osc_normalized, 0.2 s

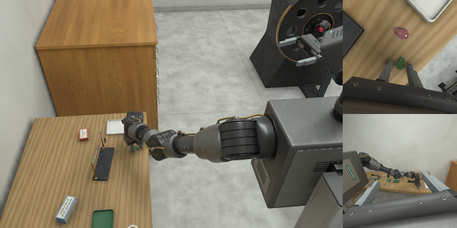R 480 -45 573, -24 97 -7, 96 24 12, 110. L 562 566 13, 6 3 -100, 42 -91 0, 38. Camera -502 503 1184, 74 -8 -67, -10 -100 1

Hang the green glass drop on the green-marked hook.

[0.000, 0.000, 0.000, 0.000, 0.000, 0.000, -1.00, -0.001, -0.002, 0.001, 0.000, 0.000, 0.000, 0.40]
